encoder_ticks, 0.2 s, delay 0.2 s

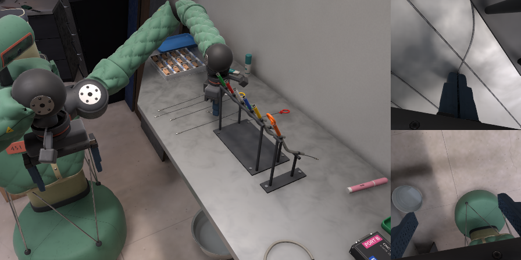R joints 106 13 -66 94 109 -115 89, 631 116 186, 0 0 -100, 0 -100 0, 110. L joints 48 123 -37 127 117 -90 52, 380 621 18, -2 -2 -100, 61 -79 0, 0. Torso joints 314. Camera 1206 145 710, -70 33 -63, 45 89 -3
3252,2200,1297,3123,3290,738,3057,110,2592,3450,1630,3491,3384,1028,2637,0,314

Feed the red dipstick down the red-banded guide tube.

3252,2200,1297,3123,3290,738,3057,110,2605,3449,1598,3438,3397,977,2496,0,314
